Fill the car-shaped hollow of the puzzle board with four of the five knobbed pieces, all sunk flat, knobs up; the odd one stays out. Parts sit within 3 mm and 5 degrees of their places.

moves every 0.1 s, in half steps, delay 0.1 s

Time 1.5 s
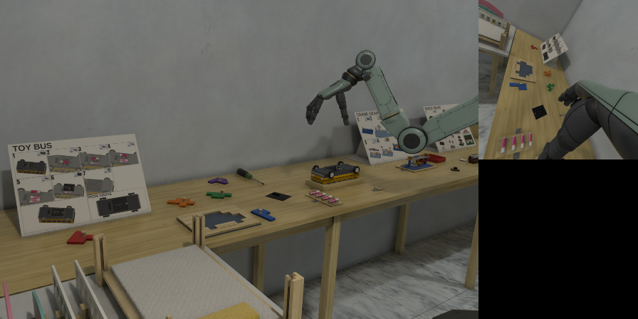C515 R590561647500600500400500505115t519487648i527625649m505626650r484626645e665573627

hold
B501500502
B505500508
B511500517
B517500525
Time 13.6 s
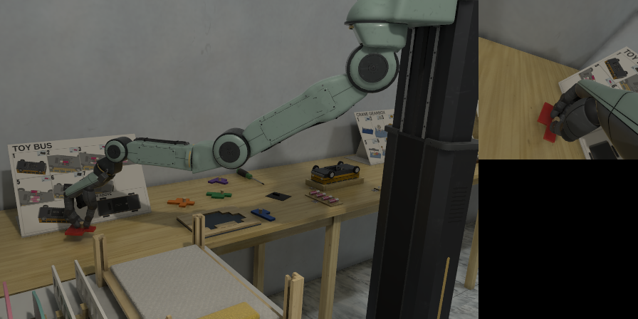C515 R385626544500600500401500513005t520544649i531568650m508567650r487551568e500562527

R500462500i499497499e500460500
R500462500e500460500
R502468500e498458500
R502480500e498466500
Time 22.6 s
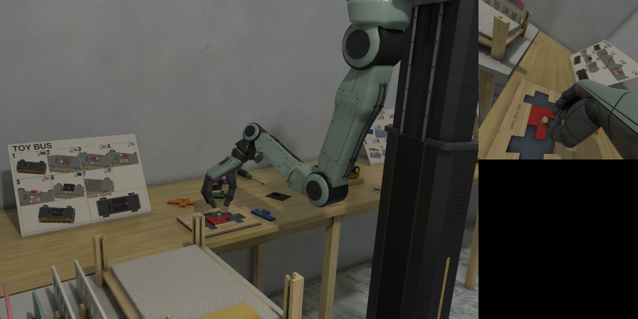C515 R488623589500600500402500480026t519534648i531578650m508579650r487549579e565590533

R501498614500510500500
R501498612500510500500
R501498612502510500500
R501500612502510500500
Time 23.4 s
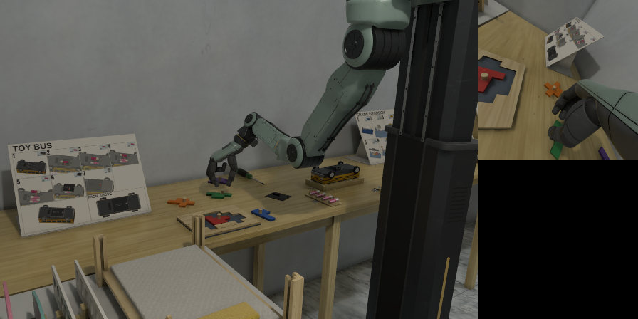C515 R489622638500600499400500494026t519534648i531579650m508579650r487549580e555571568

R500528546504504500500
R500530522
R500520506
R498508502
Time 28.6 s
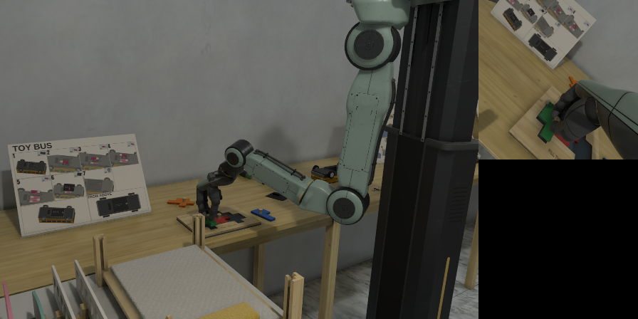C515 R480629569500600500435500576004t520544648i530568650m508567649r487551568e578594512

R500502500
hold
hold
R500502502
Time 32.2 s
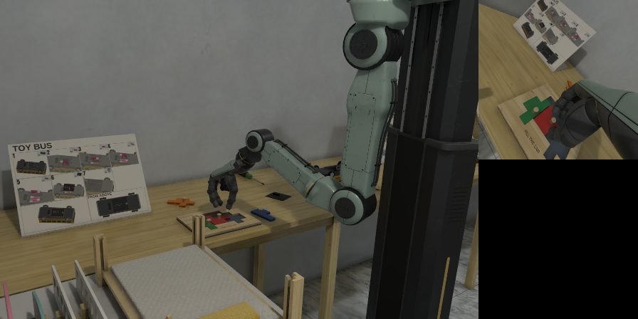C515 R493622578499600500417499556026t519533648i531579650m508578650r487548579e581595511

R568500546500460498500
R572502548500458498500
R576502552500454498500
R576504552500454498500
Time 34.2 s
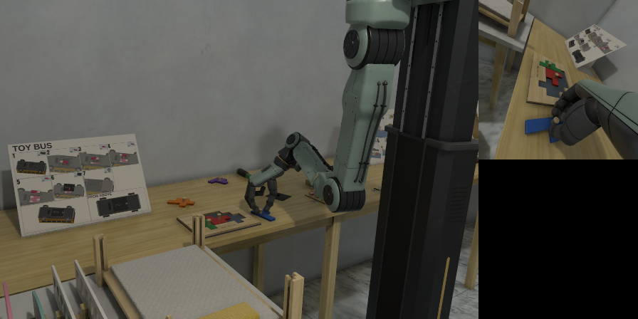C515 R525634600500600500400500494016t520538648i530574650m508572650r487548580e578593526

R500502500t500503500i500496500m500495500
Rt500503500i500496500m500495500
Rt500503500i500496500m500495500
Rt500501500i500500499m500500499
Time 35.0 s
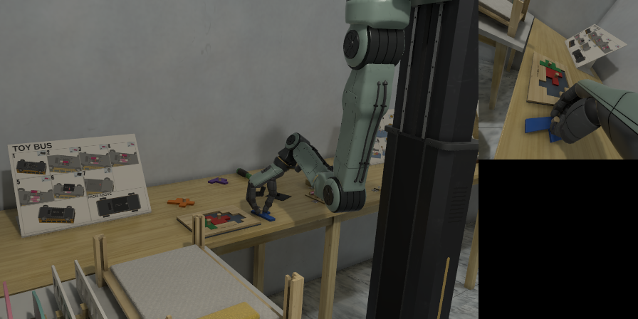C515 R525634600500600500400500494005t520543648i531570650m508566649r487549578e578593525

R500506498r500500497
Rm500497499r500500497
Rr500501497
Rr500501497
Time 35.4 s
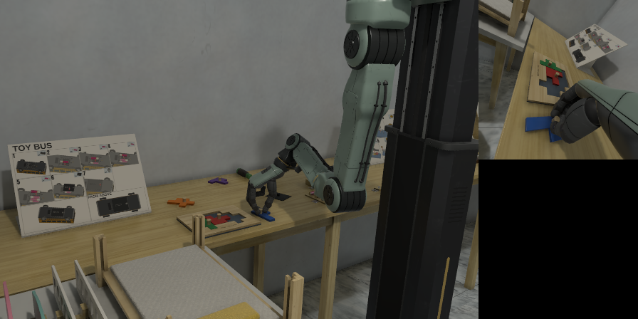C515 R525635600500600500400500494005t520544647i531570650m508565649r487549573e578593525

R500502500
R500486498r500501497
R498466498500502500500
R486446499500514500500
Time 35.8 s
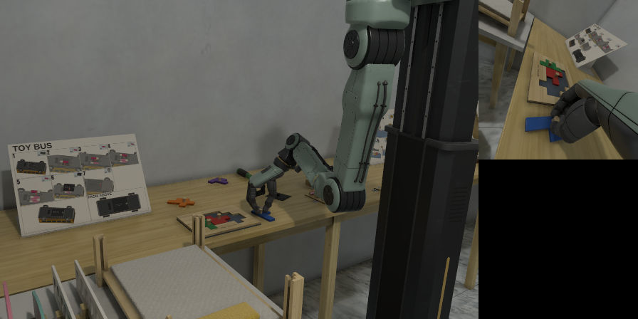C515 R525634599500600500400500494004t520544648i531570649m508565649r487550570e578593525

R474438496500528500500r500502499
R462458493500540500500
R456484492500548502500
R452496492500552502500
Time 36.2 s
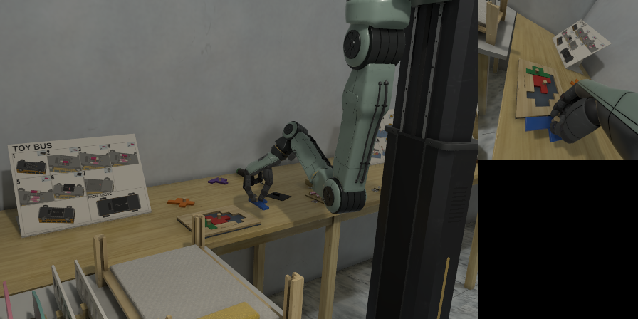C515 R520623599501600500401501513004t520544648i531570649m508565649r487552568e578594523

R452498492500552500500
R452500492502552500500
R452502492502552500500
R451502490502552502500
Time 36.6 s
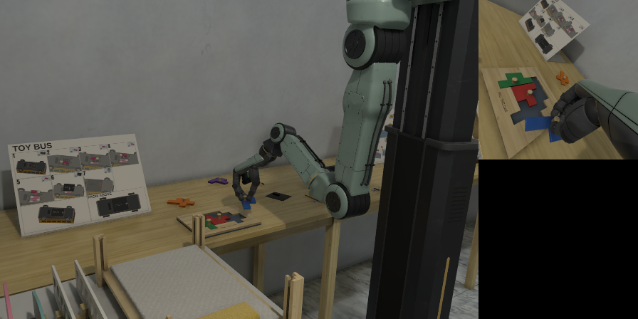C515 R510622597501600499414501551004t520544648i531570649m508565649r487552568e578594517

R451500492502552502500
R452500492502552500500
R452500492502552500500
R451500492500552500500
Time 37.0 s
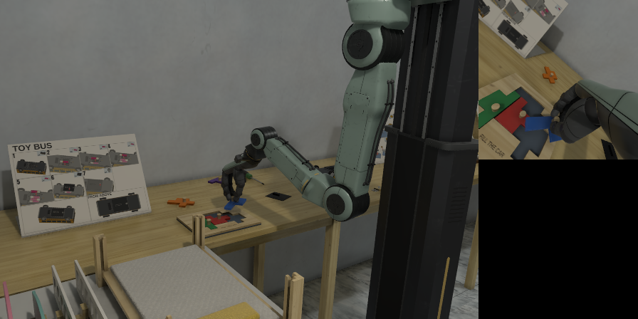C515 R499622595500600500441500580004t520544648i531570649m508565649r487552568e576594516

R453500490500552500500
R452500492500552500500
R454502492500550500500
R460510493500542500500
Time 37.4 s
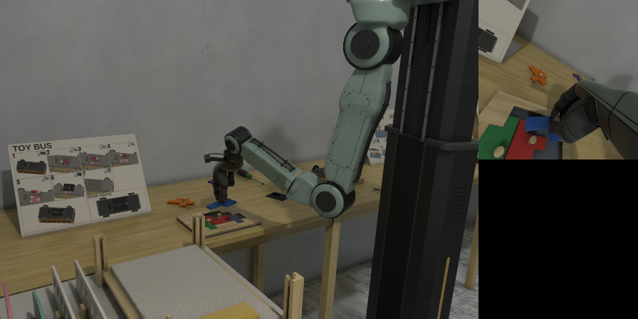C515 R489622594500600500477500597004t520544648i531570649m508565649r487552568e567593520

R468520493500534500500
R480528496500520500500
R492530499500508500500
R498522500
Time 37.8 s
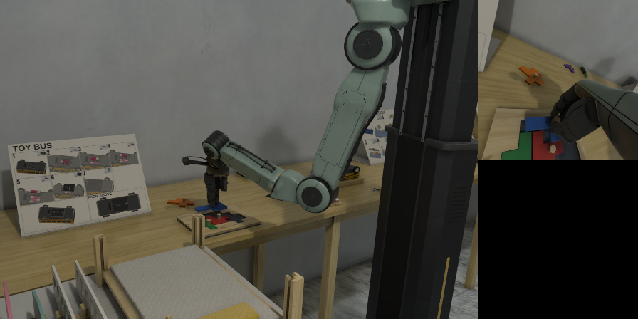C515 R482627592500600500503500600004t520544648i531570649m508565649r487552568e558591522

R500512500
R500506500
hold
hold
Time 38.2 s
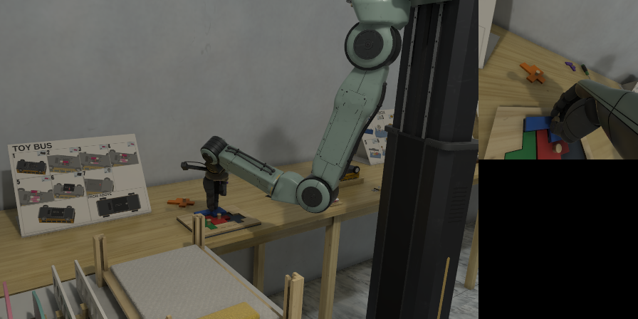C515 R481630592500600500503500600004t520544648i531570649m508565649r487552568e559591522

hold
R500504500
R498506502
R498510502
R498512500t499506498i499494498m500499499
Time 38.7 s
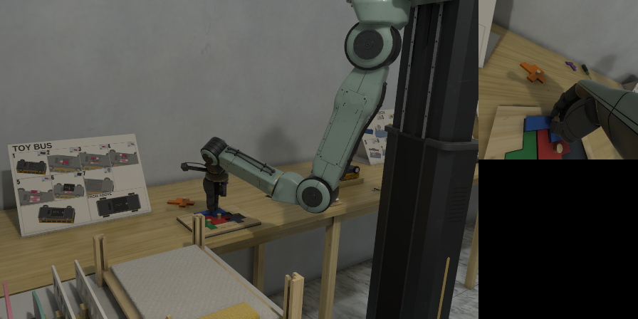C515 R481631593500600500503500600004t520544648i531570649m508565649r487552568e559591522

R500514498
R500510498
R500506500
R500504500
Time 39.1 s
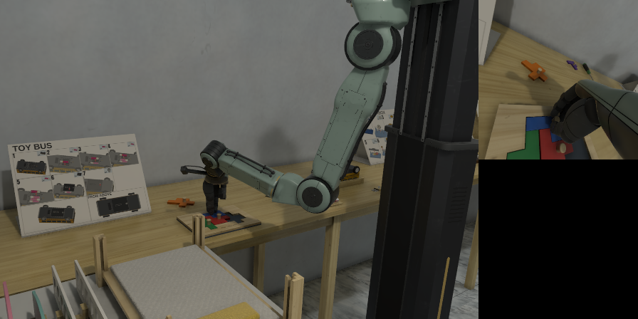C515 R481633592500600500503500600004t520544647i531570649m508565649r487552568e559591522

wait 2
R500502500
R500500500t500505499i499495499m500498500
Rt500502500i500498500m500499500
Rt500499500i500501500m500500499
Rm500501500
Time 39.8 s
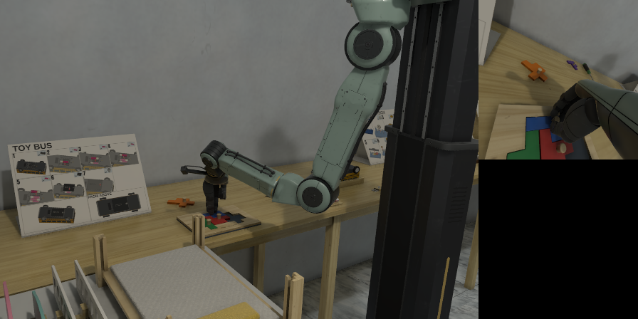C515 R481633593500600500503500600005t520544648i531570650m508566649r487552568e559591522

Rt500499500i500501500m500501500
Rt500498500i500501500m500502500
Rt500496500i500503500m500504500
Rt500494500i500505500m500505500
Ri500503500
Rt500496500i500501500m500501500
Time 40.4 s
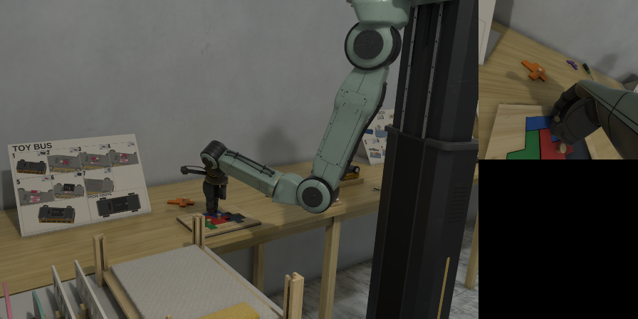C515 R481634593500600500503500600013t520540647i531574650m508570649r487552568e559591522

R500496500t500496501m500501500r500499501
R500480500t500493501i500503500m500506500r500498505
R496462504500498500500t500496501m500507500r500497508
R480450520500486500500t500499501m500505501r500497508
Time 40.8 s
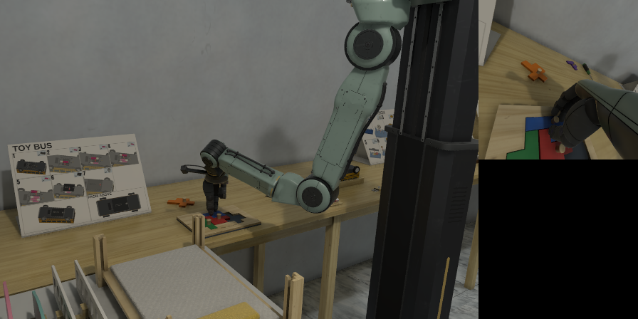C515 R481632593500600500503500600021t520535648i531576650m508574649r487551570e559591522

R460448543500472500500r500499506
R442466565500460500500t500501500i499501500
R431488581500452500500r500500502
R425498584500448500500
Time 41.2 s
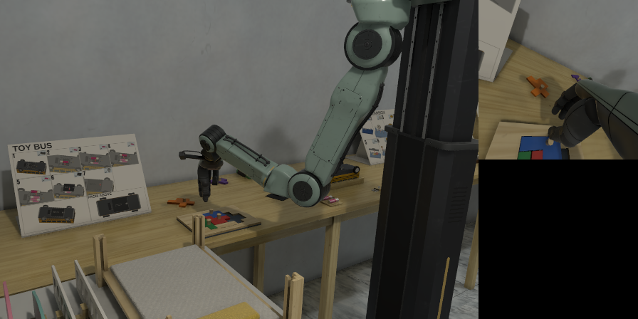C515 R473622601500600500484500599026t520533649i531578650m508579650r487549578e552588528

R427502580500450502500r500500501
R440510569502458504500
R453520554502466504500
R471530534502478502500
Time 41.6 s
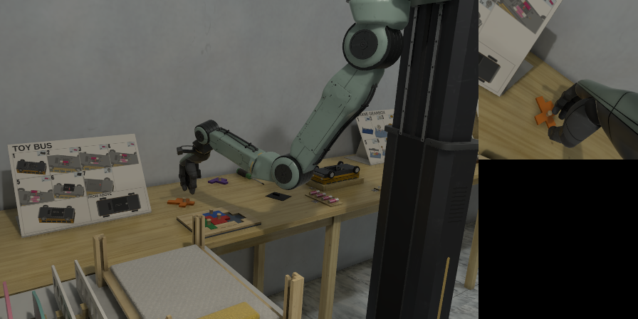C515 R457623618501600499450501586026t520534649i530579650m508579650r487548580e542580542

R485532515502490502500
R496522504
hold
R502504498
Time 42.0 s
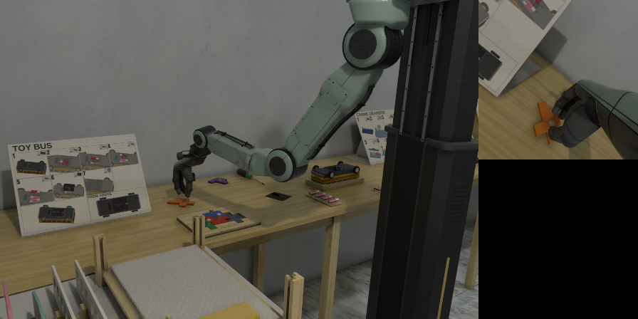C515 R453628623501600500441501580026t520534649i530579650m508579650r487549580e539577546

hold
hold
hold
R498508500t500501500i500499500m500498500
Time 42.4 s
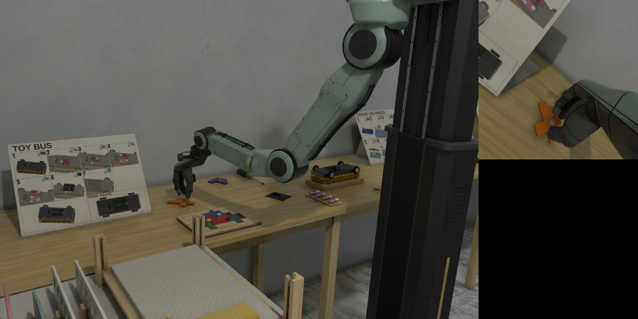C515 R453629623500600500441500581026t520534649i530579650m508579650r487549580e540578546

R498516502t500502500
R500520502t500506499i500498500m500497499r500500498
R500518500t500502500i500498500m500497500r500499500
R500514500t500503500i500495500m500495500r500500501
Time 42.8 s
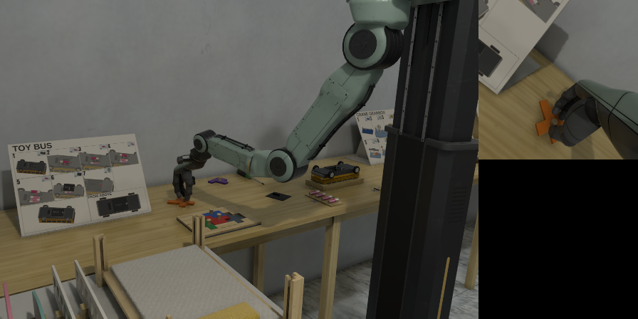C515 R453632624500600500441500581020t520537648i530577650m508576650r487549579e540578546

R500508500t500502500m500495500r500500501
R500504500t500503500i500495500m500495500
R500502500t500503500i500495500m500495500
Rt500503500i500495500m500495500
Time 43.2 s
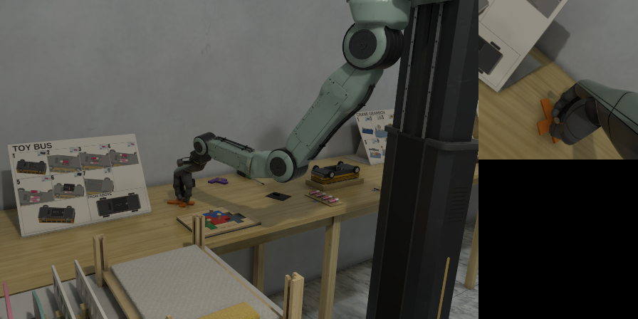C515 R453634624500600500441500581012t520540648i530572650m508570650r487548580e540578546

Rt500503500i500495500m500495500
Rt499499500i500495500m500499500
Rt500502499i500499499m500499499
R500502500t500507498i499498498m500497498r500500497
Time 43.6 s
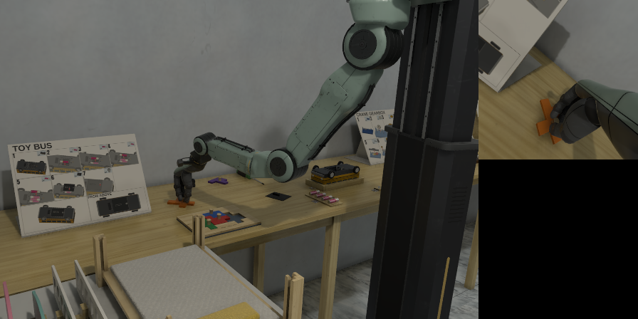C515 R453634624500600500441500581008t520540649i531567651m508566650r487548580e540578546

Rt501510497r500500496
R500504500t501507499
R500506498r500500496
R502506498i500496500
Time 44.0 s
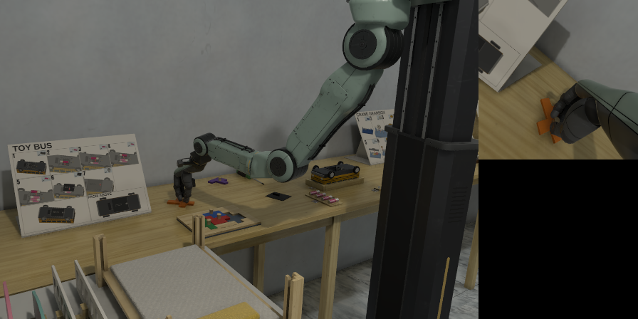C515 R453635624500600500441500581005t520543648i530568649m508566650r487548576e540578546

Rt501506498i500496499m499496498r500500497
Rt500507498i499495498r500501497
Rr500501497
R500504498t500509497i499495498m500496498r500501497
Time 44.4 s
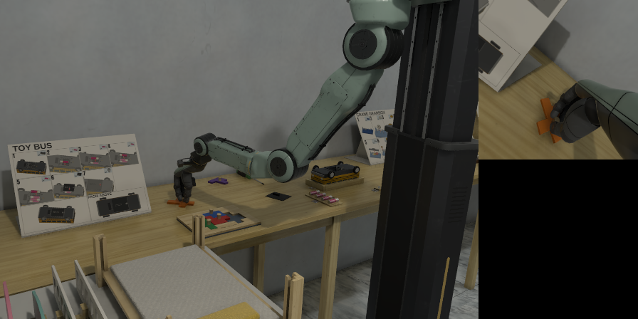C515 R453635624500600500441500581004t520543648i531568650m508565649r487549571e540578546

R500488500r500501497
R504468496t501508498
R519446486500510500500t501506499i499495499m500497499r500502498
R539438467500520500500t501505499
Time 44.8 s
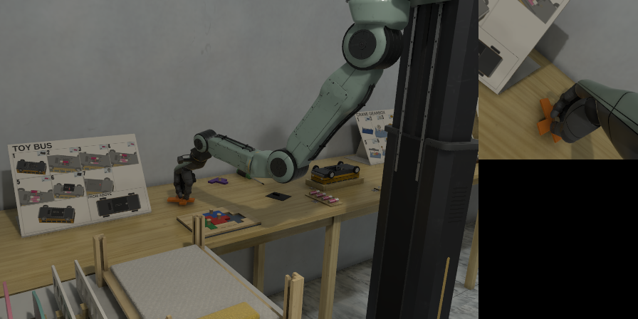C515 R454630623500600500442500581004t520544648i531568650m508565649r487550568e540578545

R562456449500532500500t501506498
R580482434500542498500t501508497i499495498
R586498429498546498500t501509497m500496498
R586502427498546498500i499494498
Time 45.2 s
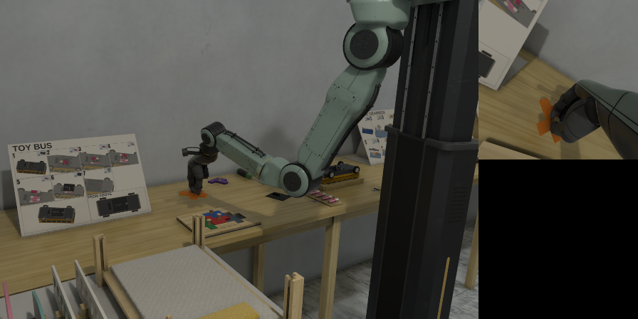C515 R468622611499600501465499594004t520543648i531567650m508565649r487552567e548585535

R588502427498546498500
R588502427498546498500i498494498
R586502429498544498500
R582504433498542496500
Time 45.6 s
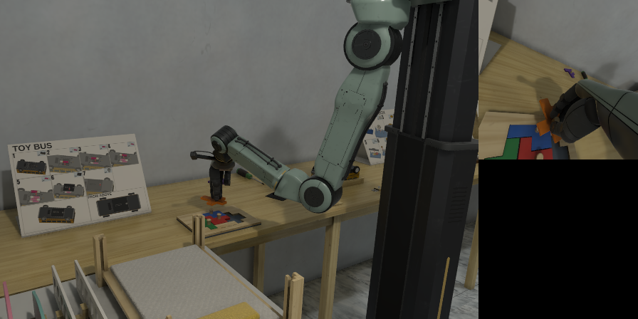C515 R487622595498600501499499600004t520543648i531567650m508565649r487552567e561591523

R571512444498538496500
R556522454498530498500
R534530473498518498500
R515532487
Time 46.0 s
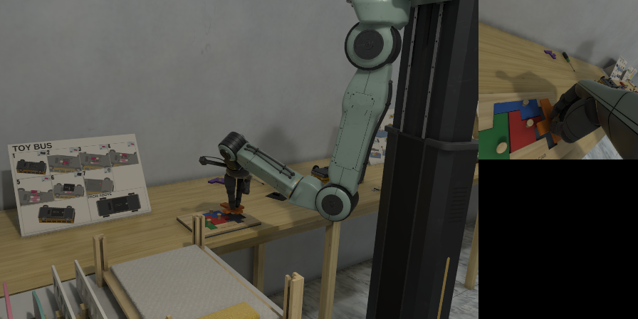C515 R501625584499600501524500597004t520543648i531567650m508565649r487552567e571594515

R504524496498502498500
R500512500
R500506500
hold
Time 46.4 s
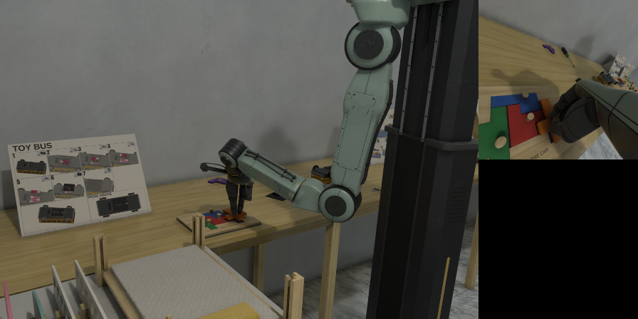C515 R502630583500600500525500597004t520543648i531567650m508565649r487552567e573594514

hold
hold
R498502502500504500500
R498506504500506500500
R498510502500504500500
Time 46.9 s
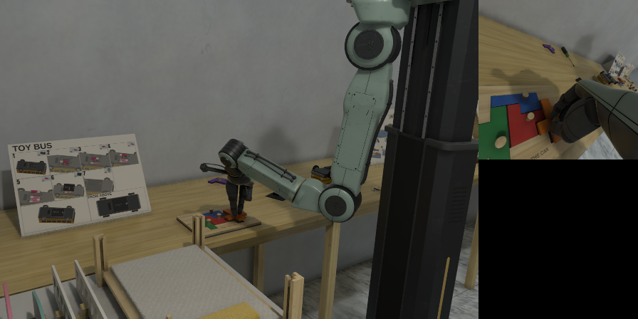C515 R502630583500600500527500596004t520543648i531567650m508565649r487552567e572594514

R500514500
R500514498
R500510498
R500506500m500497500
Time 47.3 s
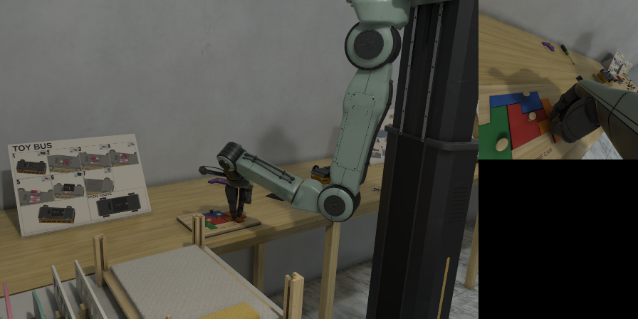C515 R502633583500600500528500596004t520543648i531567650m508565649r487552567e572594514

R500506500
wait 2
R500502500
R500500500t501507498i499495498m500498499
Rt500502500i500498500m500499500
Rt500499500i500501500m500501500
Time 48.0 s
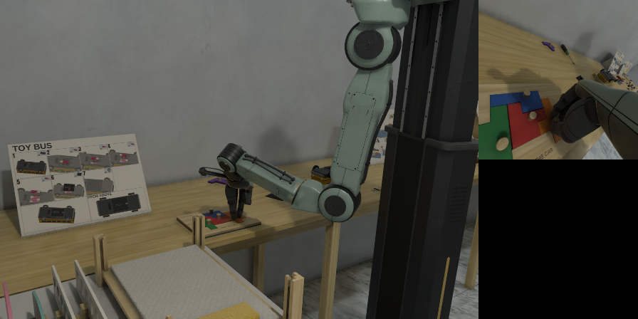C515 R502633583500600500528500596005t520542648i531567650m508565650r487552567e572594514

R500500500
Rt500499500i500501500m500501500
Ri500501500m500502500
Rt500497500i500503500m500504500
Rt500493500i500508500m500509500r500499504
Ri499509500m500512500r500497507
Rt500496500i499507500m500507500r500497508
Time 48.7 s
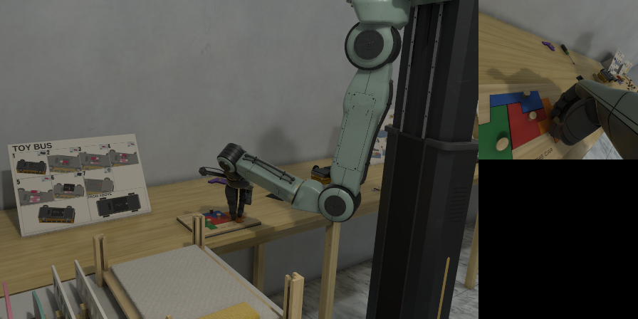C515 R502633583500600500528500596017t520537648i531574650m508572650r487551570e572594514

R500496500i500505500m500502500r500499507
R500478500t500498500i500505500m500502500r500500505
R502456500t500497500i500501500r500500503
R512430503t500494500i500503500m500506500
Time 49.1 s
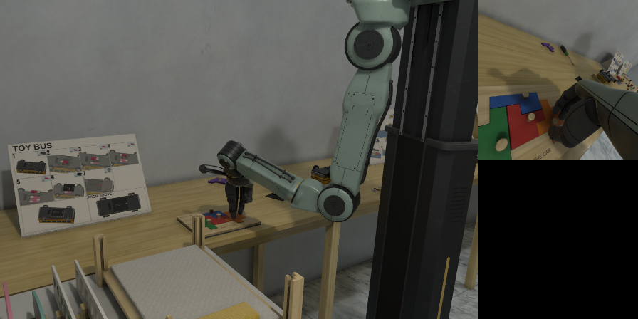C515 R502630583500600500528500596027t520534648i530581650m508578650r487549578e572594515

R525410508t500492500i501505500m500508500r500500501
R545406514t500490500i501509500m500510500
R561412519t500489500i500510500m500510500
R563428519t500491500i500509500m500509500
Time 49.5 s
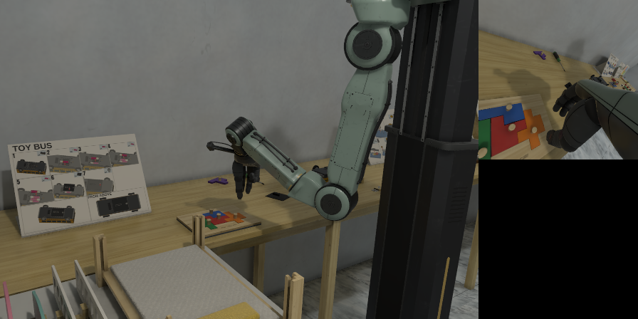C515 R509611586499600500528500596046t520524648i531588650m508588650r487549579e571594516

R557442517500502498500
R541458511
R527472508
R514486505
